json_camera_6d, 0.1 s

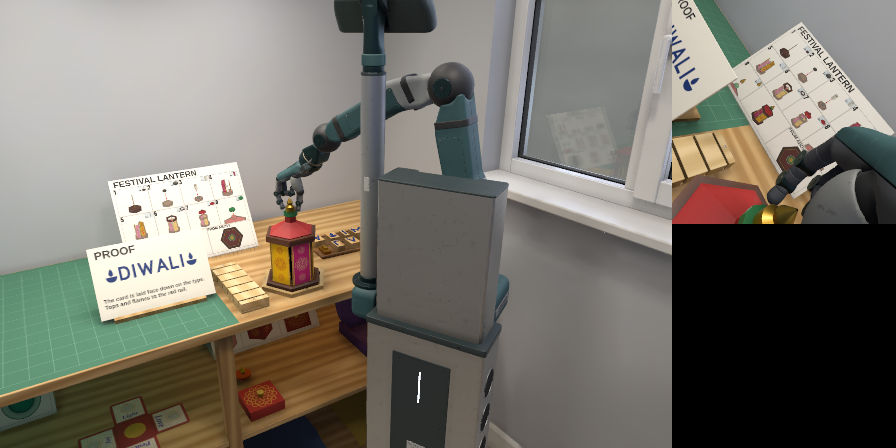R -129 -52 1472, -2 92 39, -83 -23 51, 15, tips 7 26 125, 23 68 125, 7 45 69. Base. Camera 729, -1 -93 -37
{"arm": {"position": [-0.129, -0.052, 1.472], "rotation": [-0.559, 0.312, -0.768, -0.829, -0.232, 0.509], "gripper": 0.015, "thumb": [0.007, 0.026, 0.125], "index": [0.023, 0.068, 0.125], "middle": [0.007, 0.045, 0.069]}, "base": [0.000, 0.000, 0.000]}

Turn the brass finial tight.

{"arm": {"position": [-0.129, -0.052, 1.472], "rotation": [-0.558, 0.311, -0.769, -0.829, -0.232, 0.508], "gripper": 0.004, "thumb": [-0.001, 0.034, 0.124], "index": [0.031, 0.060, 0.124], "middle": [0.007, 0.045, 0.069]}, "base": [0.000, 0.000, 0.000]}
